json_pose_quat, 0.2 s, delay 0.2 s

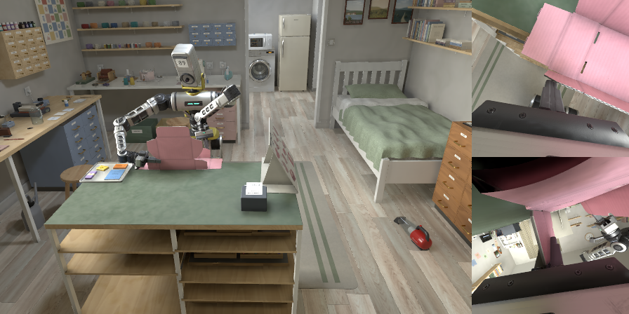R 480 -181 883, 4 99 -15, -100 5 6, 2. L 302 87 865, 42 17 -89, 17 -98 -11, 0. Base. Camera 2218 257 1704, -91 0 -42, 2 100 -3
{"right": {"position": [0.480, -0.181, 0.883], "rotation": [0.455, -0.507, 0.565, 0.466], "gripper": 0.002}, "left": {"position": [0.302, 0.087, 0.865], "rotation": [0.072, -0.970, -0.069, -0.223], "gripper": 0.000}, "base": [0.000, 0.000, 0.000]}

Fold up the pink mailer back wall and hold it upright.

{"right": {"position": [0.480, -0.183, 0.878], "rotation": [0.450, -0.509, 0.570, 0.461], "gripper": 0.000}, "left": {"position": [0.305, 0.090, 0.851], "rotation": [0.079, -0.968, 0.005, -0.240]}}
